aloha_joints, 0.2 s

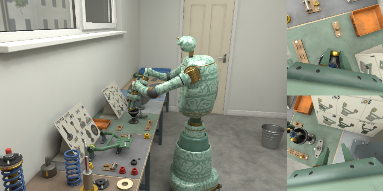R joints 51 40 -44 113 81 -102 -125, 528 -177 215, 43 23 -87, 47 -89 0, 40. L joints 70 8 -75 73 85 -129 -18, 556 93 140, 22 35 -91, 85 -53 0, 29. Torso joints 333. Base. Camera 179 1991 838, 13 -95 -29, -99 -14 0
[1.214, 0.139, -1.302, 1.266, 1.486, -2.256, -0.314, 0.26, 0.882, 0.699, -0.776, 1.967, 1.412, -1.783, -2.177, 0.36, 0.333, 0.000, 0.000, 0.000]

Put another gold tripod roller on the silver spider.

[1.212, 0.133, -1.306, 1.272, 1.493, -2.266, -0.297, 0.14, 0.882, 0.699, -0.776, 1.968, 1.412, -1.783, -2.177, 0.36, 0.334, 0.000, 0.000, 0.000]
